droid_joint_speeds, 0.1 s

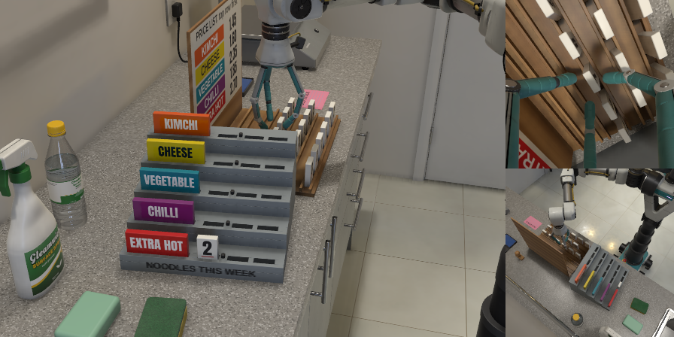R joints 94 69 -94 111 90 -88 -77, 525 -389 86, 0 0 -100, -49 87 0, 41, tips 0 -27 199, 23 13 199, -24 14 200. Torso joints 405. Base. Camera 227 921 728, 22 -84 -49, -97 -26 0

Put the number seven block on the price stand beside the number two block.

[0.04, -0.01, -0.29, 0.00, -0.08, 0.24, 0.01, 0.76, 0.000, 0.000, 0.000, 0.000, 0.000, 0.000, 0.000, 0.000, 0.000, -0.005, 0.000, 0.000, 0.00]
